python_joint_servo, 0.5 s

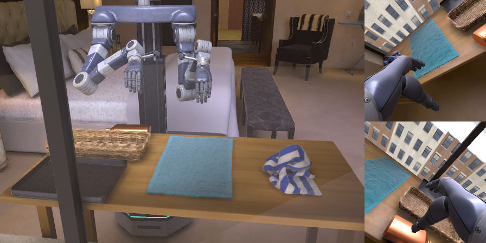R joints 9 48 -71 116 -4 -99 64, 461 31 218, 36 10 -93, 93 5 36, 96, tips 15 -12 123, 21 106 124, 4 106 125, -13 107 122, -28 104 102. L joints 18 12 13 134 17 -112 -20, 364 293 163, 0 0 -100, -100 0 0, 96, tips 15 12 123, 21 -106 124, 4 -106 125, -13 -107 122, -28 -104 102. Torso joints 570. Base. Camera 1848 302 617, -93 -6 -36, -6 100 -1
right.servo_j([0.158, 0.838, -1.231, 2.021, -0.070, -1.732, 1.123])
right.gripper.move(0.096)
right.move_thumb(0.015, -0.012, 0.123)
right.move_index(0.021, 0.106, 0.124)
right.move_middle(0.004, 0.106, 0.125)
right.move_ring(-0.013, 0.107, 0.122)
right.move_little(-0.028, 0.104, 0.102)
left.servo_j([0.320, 0.211, 0.221, 2.336, 0.298, -1.959, -0.352])
left.gripper.move(0.096)
left.move_thumb(0.015, 0.012, 0.123)
left.move_index(0.021, -0.106, 0.124)
left.move_middle(0.004, -0.106, 0.125)
left.move_ring(-0.013, -0.107, 0.122)
left.move_little(-0.028, -0.104, 0.102)
torso.move(0.570)
base.move(0.000, 0.000, 0.000)

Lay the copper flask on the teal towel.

right.servo_j([0.326, 0.855, -1.473, 2.013, 0.020, -1.733, 1.273])
left.servo_j([0.319, 0.207, 0.221, 2.336, 0.298, -1.955, -0.353])
